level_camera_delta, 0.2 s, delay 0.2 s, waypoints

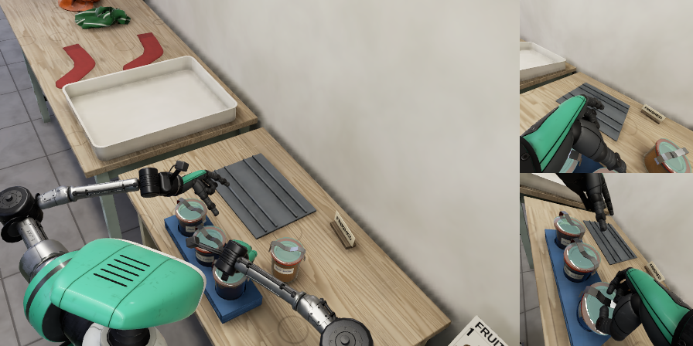R -27 1067 781, -14 99 3, 32 2 95, 12, tips 17 28 107, 17 67 108, 7 43 70, -10 41 61, -21 40 55. L -61 988 970, 75 64 -17, -21 -1 -98, 71, tips 15 12 123, 15 -105 123, 6 -44 74, -9 -40 66, -21 -39 60. Base. Camera 1186, 3 68 74, 100 -5 0

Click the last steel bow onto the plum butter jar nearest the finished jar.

R502493497500500500499t500501500i500499500m499501504r500498503l500500504 L500500500500501499499t500500500m500500500l500500500 B500500500
